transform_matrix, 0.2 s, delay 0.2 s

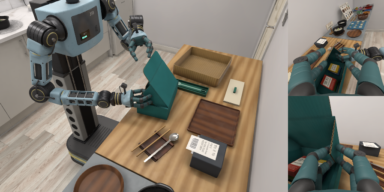R 525 -126 114, 92 37 8, 37 -93 2, 0, tips 19 -8 130, 19 6 129, -19 7 131, -19 -7 131. L 436 -22 273, 52 -76 -39, -86 -45 -25, 50, tips 19 33 131, 19 -33 131, -19 -31 131, -19 33 131. Base. Camera 810 -779 730, -33 69 -65, 90 43 0
right matrix: -0.086 0.374 0.923 0.525 -0.011 -0.927 0.375 -0.126 0.996 0.022 0.084 0.114; gripper: 0.000; thumb: 0.019 -0.008 0.130; index: 0.019 0.006 0.129; middle: -0.019 0.007 0.131; ring: -0.019 -0.007 0.131
left matrix: -0.012 -0.857 0.516 0.436 -0.465 -0.452 -0.761 -0.022 0.885 -0.249 -0.393 0.273; gripper: 0.050; thumb: 0.019 0.033 0.131; index: 0.019 -0.033 0.131; middle: -0.019 -0.031 0.131; ring: -0.019 0.033 0.131
base: 0.000 0.000 0.000

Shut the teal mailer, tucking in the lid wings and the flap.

right matrix: -0.087 0.378 0.922 0.525 -0.017 -0.926 0.378 -0.127 0.996 0.017 0.087 0.113; thumb: 0.019 0.005 0.124; index: 0.019 -0.003 0.125; middle: -0.019 -0.009 0.124; ring: -0.019 0.016 0.117
left matrix: -0.074 -0.952 0.297 0.485 -0.674 -0.172 -0.719 -0.077 0.735 -0.253 -0.629 0.319; middle: -0.019 -0.033 0.131
